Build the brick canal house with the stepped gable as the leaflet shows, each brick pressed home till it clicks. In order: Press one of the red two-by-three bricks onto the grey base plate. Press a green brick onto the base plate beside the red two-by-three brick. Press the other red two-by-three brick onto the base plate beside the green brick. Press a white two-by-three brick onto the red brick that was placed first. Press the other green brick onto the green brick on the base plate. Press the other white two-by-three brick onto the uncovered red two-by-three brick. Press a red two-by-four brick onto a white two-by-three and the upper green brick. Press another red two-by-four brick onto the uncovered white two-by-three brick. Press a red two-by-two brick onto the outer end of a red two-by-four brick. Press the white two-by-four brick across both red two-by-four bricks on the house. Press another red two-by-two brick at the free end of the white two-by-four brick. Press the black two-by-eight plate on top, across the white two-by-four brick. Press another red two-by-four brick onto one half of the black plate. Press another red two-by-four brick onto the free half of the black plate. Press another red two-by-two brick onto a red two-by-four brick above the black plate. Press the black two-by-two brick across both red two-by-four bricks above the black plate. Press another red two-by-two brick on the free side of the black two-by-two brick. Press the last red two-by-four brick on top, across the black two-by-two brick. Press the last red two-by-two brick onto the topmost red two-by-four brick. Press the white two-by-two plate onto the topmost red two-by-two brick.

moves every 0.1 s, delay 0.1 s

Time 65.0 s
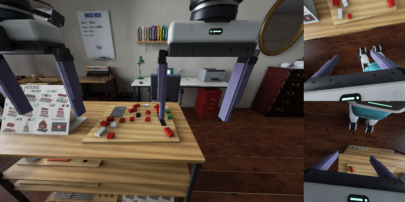C524 R523530300500600500400500506128e581476255 L440529303500600500600500494128e394482247 E503524

hold
R500498500 L500498500
R500494500e500494500 L500494500e500494500
R500488500e500487500 L500488500e500487500
R500483500e500481500 L500483500e500482500
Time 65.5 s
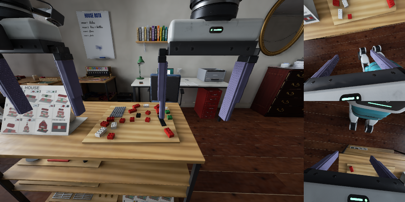C524 R523529300500600500400500506128e581477255 L440528303500600500600500494128e394482247 E503524

R500478500e500480500 L500478500e501479500
R500473500e499479500 L500473500e502478500
R500476500e499479500 L500476500e501479500
R500480500e500479500 L500480500e500479500
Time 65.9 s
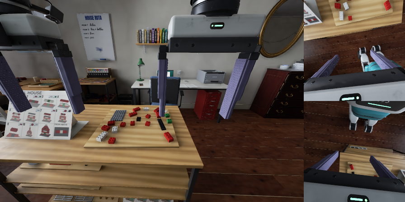C524 R523528300500600500400500506128e581477255 L440527304501600500600499494128e395482247 E503524

R500481500e500479500 L500481500e500479500
R500479500e500479500 L500479500e500479500
R500479500e500479500 L500479500e500479500
R500479500e500479500 L500479500e500479500
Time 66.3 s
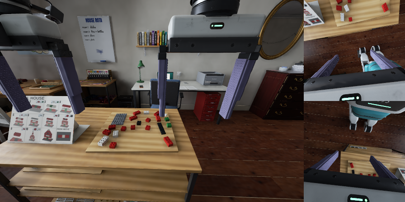C524 R523528300500600500400500506128e581477255 L440527304500600500600500494128e395482247 E503524

R500480500e500479500 L500480500e500480500
R500480500e500480500 L500480500e500480500
R500480500e500480500 L500481500e500480500
R500480500e500480500 L500480500e500480500
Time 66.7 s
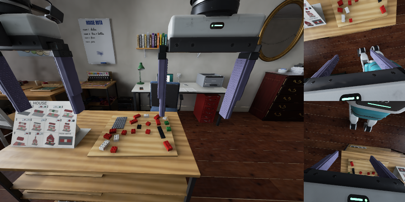C524 R523528300500600500400500506128e581476255 L440527304500600500600500494128e395481247 E503524

R500480500e500480500 L500480500e500480500
R500480500e500480500 L500480500e500480500
R500480500e500480500 L500480500e500480500
R500483500e501480500 L500483500e499481500
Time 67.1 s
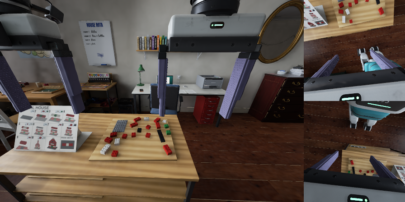C524 R523528300500600500400500506128e581477255 L440527304500600500600500494128e395482247 E503524

R500488500e502481501 L500488500e497483500
R500494500e502489501 L500494500e498490500
hold
hold
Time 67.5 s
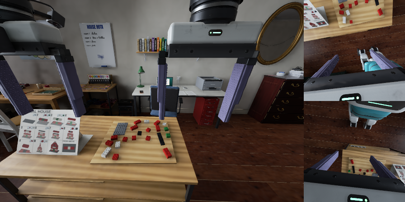C524 R523530300500600500400500506128e581476255 L440529304500600500600500494128e394482247 E503524

hold
hold
hold
B501500502
B503500508
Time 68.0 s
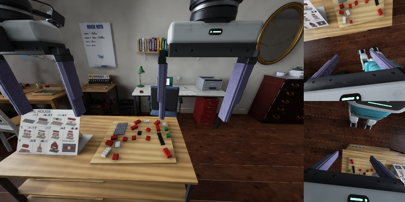C524 R523530300500600500400500506128e581476255 L440529304500600500600500494128e394482247 E503524

B505500517
B507500526
L499500500 B510500534
B513501542
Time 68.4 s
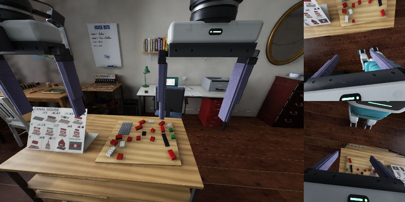C524 R523530300500600500400500506128e581476255 L440529304500600500600500494128e394482247 E503524

R499500501 L499500500 B515501549
B517501555
B519501561
B520501567
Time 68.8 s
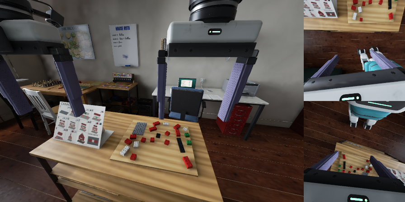C524 R523530300500600500400500506128e582476252 L440529303500600500600500494128e395482249 E503524

B521501572
B523502575
B524502578
L499500500 B524502580
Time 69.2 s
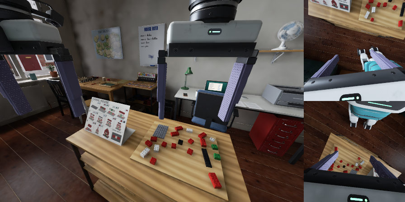C524 R523530300500600500400500506128e582476251 L440529303501600500600499494128e395482249 E503524

B525502582
B525502582
B524501581
B524501579
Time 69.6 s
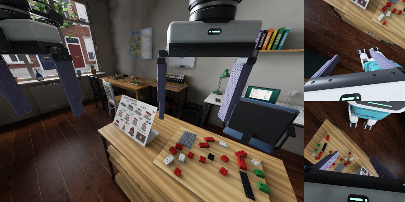C524 R523530300500600500400500506128e581476255 L440529303501600500600499494128e394482247 E503524

B523502577
B522502574
B521502570
B520501565
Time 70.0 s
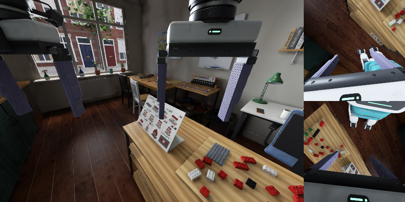C524 R523530300500600500400500506128e581476255 L440529303501600500600499494128e394482247 E503524

B518501559
L501500500 B516501552
B514500545
B511500538
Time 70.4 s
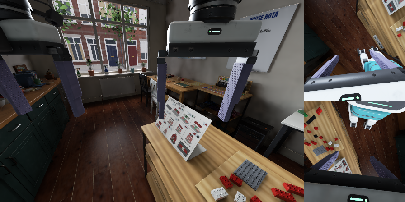C524 R523530300500600500400500506128e582476253 L440529303501600500600499494128e395482248 E503524

B509500531
B507500522
L500500500 B504500514
R502500500 L501500501
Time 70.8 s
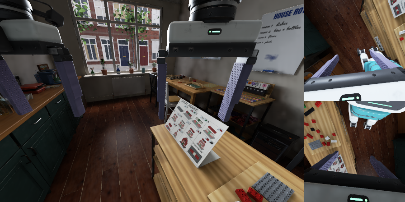C524 R523530300500600500400500506128e581476255 L440529303501600500600499494128e394482247 E503524

L501499500
hold
hold
R499500500
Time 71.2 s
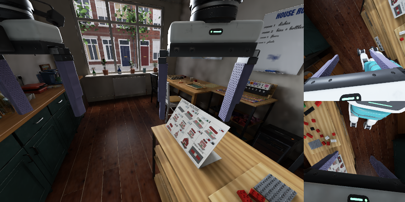C524 R523530300500600500400500506128e581476255 L440529304500600500600500494128e394482247 E503524

hold
hold
hold
E492501
E470505
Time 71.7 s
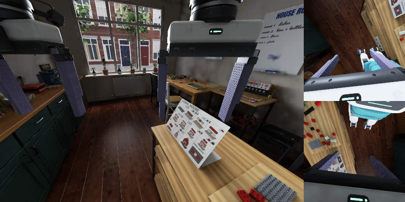C524 R523530300500600500400500506128e581476255 L440529304500600500600500494128e394482247 E503524

E437510
E404516
E378520
E367522
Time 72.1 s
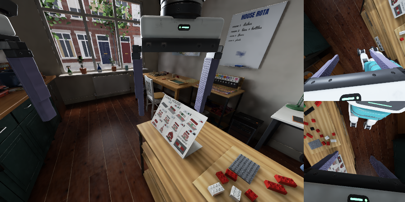C526 R507529303500600500401500484128e574475272 L425528289500600500599500516128e393481224 E491526

E371521
E390518
E422513
hold
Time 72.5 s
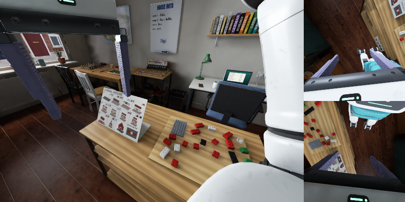C532 R466527297500600500424500435128e539473305 L404526242500600500576500565128e410479169 E459532

hold
hold
hold
hold
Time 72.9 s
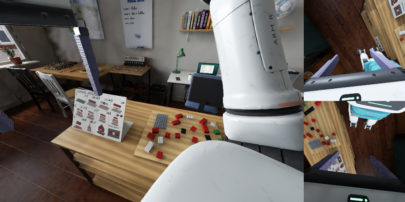C533 R456527291500600500435500424128e527473311 L403525227500600500565500576128e420478157 E451533

hold
hold
R504507507500508500460
R509515515500516500460
R513522522500519500460
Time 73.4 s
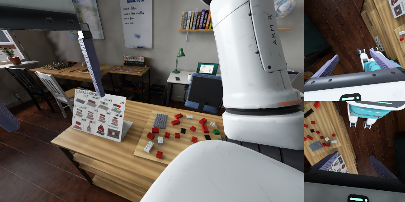C533 R457529293500600500429500430128e528473311 L403525227500600500565499576128e420478157 E451533

R515527525500519500500e518511520
R515530526500519500500e517515523
R515531526500518500460e516518525
R515531525500518500460e516519524
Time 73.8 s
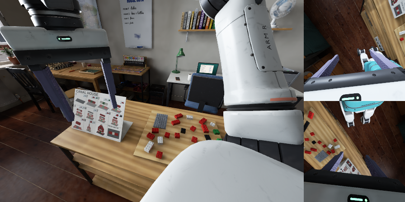C533 R464541304500600500412500453088e536477319 L403525227500600500565499576128e420478157 E451533

R515531525500519500460e515521524
R515531526500519500460e515520520
R515531525500518500500e516518515
R515531525501518499460e515522517
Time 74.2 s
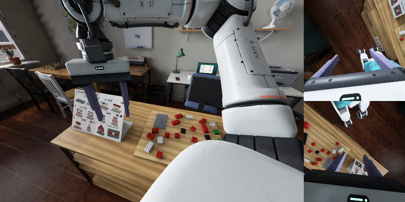C533 R471556316500600500401500483050e545488331 L403525227500600500565500576128e420478157 E451533

R515531525501519500479
R515531525500519500500e516524515
R515531525500518500500e515525514
R514531525500518500500e515528514
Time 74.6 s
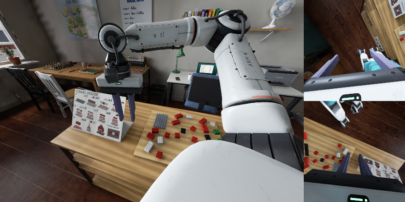C533 R477568326500600500400500508029e550496336 L403525227500600501565499576128e420478157 E451533

R515531525500519500500e515528512
R515532525501519500500e515529511
R515532525501519500500e515529509
R515531524500518500500e514526506
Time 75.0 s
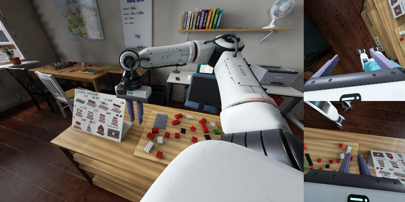C533 R483582337500600500407500536029e557509342 L403525227500600501565499576128e420478157 E451533

R514531524500518500500e515524504
R514531525501519500500e513523503
R515531525501519500500e512522502
R515531525500518500500e511520501
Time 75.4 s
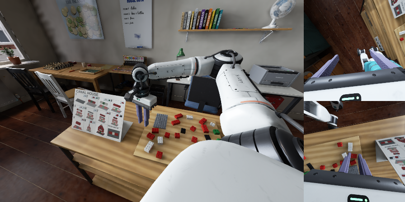C533 R490598349500600500423500564029e565522344 L403525227500600500565500576128e420478157 E451533

R515532524500518500500
R514532524501519500500
R514532524501519500500
R514532525500519500500e505515500
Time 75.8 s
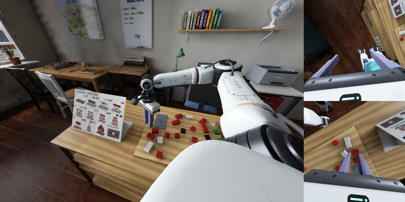C533 R496610358500600500441500581029e568527344 L403526227500600500565500576128e420478157 E451533

R514532525500519500500
R514532524501518500500
R514531523501518500500
R513529521501518500500
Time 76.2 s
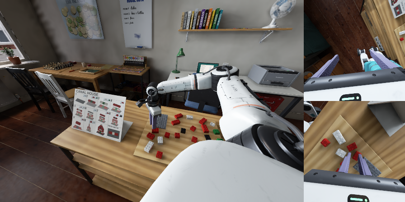C533 R502624369500600500466500594029e569532344 L403525227500600500565500576128e420478157 E451533

R510525517501518500500
R507518512500519500500e499508501
R504512507500518501500
R502506504501511501500
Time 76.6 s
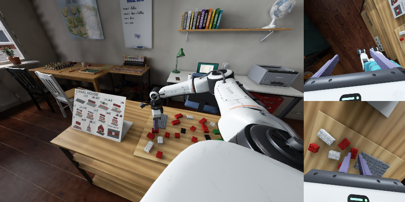C533 R506634375500600499494501600029e567536345 L403525227500600500565500576128e420478157 E451533

R500501501501503500500
hold
hold
R500500500500500500500
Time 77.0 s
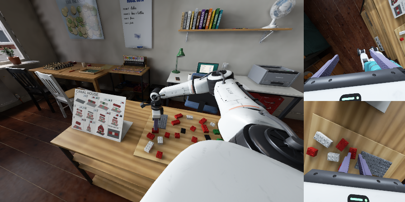C533 R506635376500600500500500600029e568537345 L403525227500600500565500576128e420478157 E451533

R499500498
R499500496500501500500
R499501494500502500500
R499501495
R499503497
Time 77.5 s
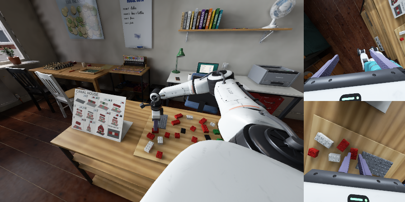C533 R506635374500600500502500600029e568537345 L403525227500600500565500576128e420478157 E451533

R500504499
R500505500
R500506500
R500506500
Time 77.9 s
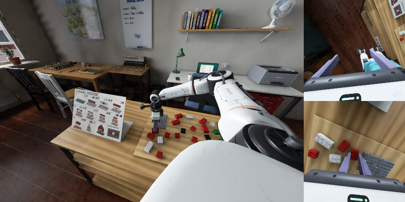C533 R506637374500600500502500600029e567537345 L403525227500600500565500576128e420478157 E451533

R500505501
R500500500
hold
hold
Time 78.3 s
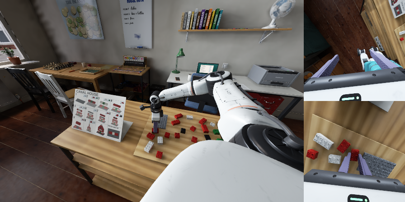C533 R506638374500600500502500600029e567538345 L403525227500600500565500576128e420478157 E451533

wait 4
R500501501
R500501501500500500471
hold
hold
hold
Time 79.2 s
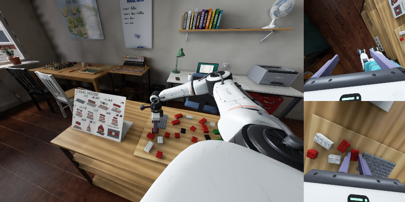C533 R506638374500600500502500600028e567538345 L403525227500600500565500576128e420478157 E451533

hold
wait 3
R500499500
R500495500
R500491500
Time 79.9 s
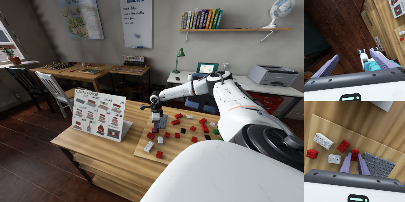C533 R506638374500600500502500600024e567537345 L403525227500600500565500576128e420478157 E451533

R500489500
R500488500500502500500
R500489500500505500500
R501490503500511500500
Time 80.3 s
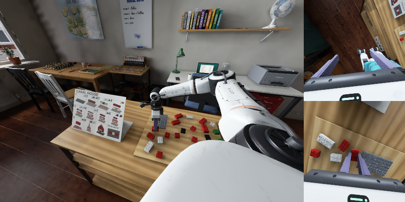C533 R506632374500600500505500600024e569536344 L403525227500600500565500576128e420478157 E451533

R503490505500516500500
R504491506500519500500
R504492507500519500500
R504493508500519500500
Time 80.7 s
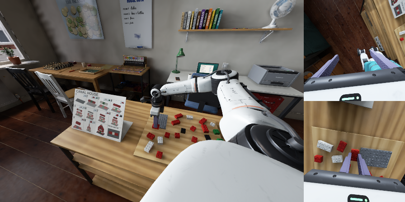C533 R507628377500600500532500595024e570536344 L403525227500600500565500576128e420478157 E451533

R504493508500519500500
R504493509500519500500
R505494509500519500500
R505494509500519500500
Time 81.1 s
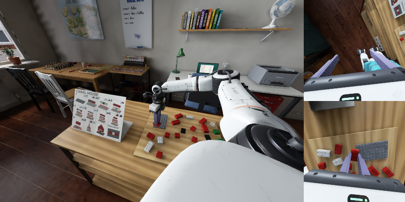C533 R509625380500600500558500582024e571536344 L403525227500600500565500576128e420478157 E451533

R505494509500519500500
R504495509500519500500
R505496509500519500500e499497500
R505496509500519499500e499497500
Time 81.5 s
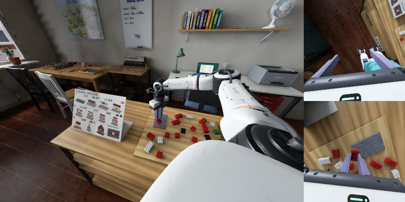C533 R511623384500600500579500562024e571535343 L403525227500600500565500576128e420478157 E451533

R505496510501519499500e497497501
R505498509500518500500
R505499510500519500500
R505501510500519500500
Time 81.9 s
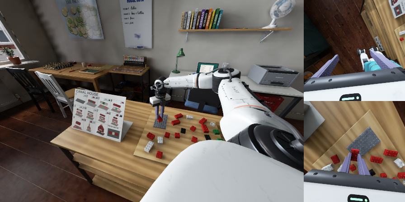C533 R513622388500600500592500540024e571534344 L403525227500600500565500576128e420478157 E451533

R505502510501519500500
R505505509501519500500
R504507507500519500500
R503509505500519500500
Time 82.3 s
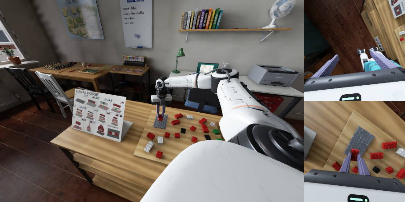C533 R515624392500600500600500508024e569535344 L403525227500600500565500576128e420478157 E451533

R502510503500519500500
R501510502500518500500
R500510501500517500500
R500513500501511500500
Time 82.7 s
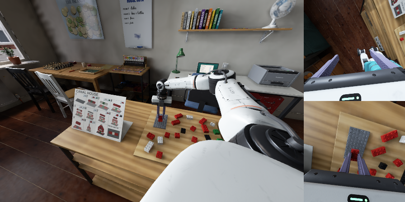C533 R516628393500600500598500480024e568536345 L403525227500600500565500576128e420478157 E451533

R500516500
R501512500500500500500
hold
hold
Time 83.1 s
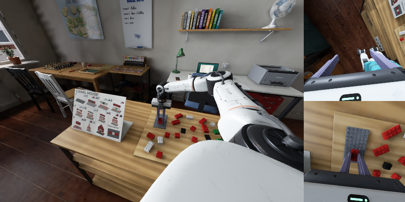C533 R516633393500600500597500477024e567538345 L403525227500600500565500576128e420478157 E451533

hold
R500501499
R499503499
R499504499
R500503499
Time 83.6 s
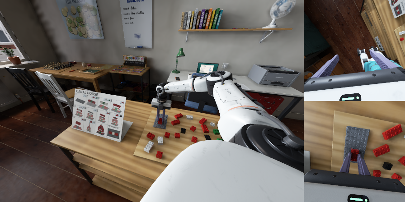C533 R516634393500600500597500477024e567538345 L403525227500600500565500576128e420478157 E451533

R500503500
R500503500
R500503500
R500504500
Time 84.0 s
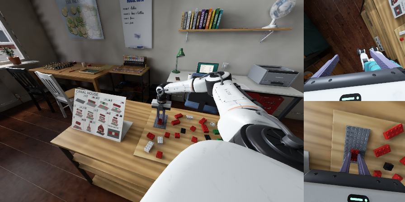C533 R516635393500600500597500477024e566538345 L403525227500600500565500576128e420478157 E451533

R500506500
R500508500
R500511500
R500514500
